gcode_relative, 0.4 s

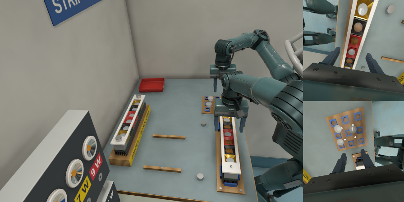R 319 -290 131, 0 -1 -100, -100 6 0, 44. L 318 -30 117, 1 -1 -100, 100 -6 1, 80. Base. Camera 440 645 715, 19 -81 -56, -98 -15 -12

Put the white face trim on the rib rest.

T2 G91 G1 X-1.0 Y2.7 Z-29.4 A-0.5 B0.0 C-0.5 S79.7
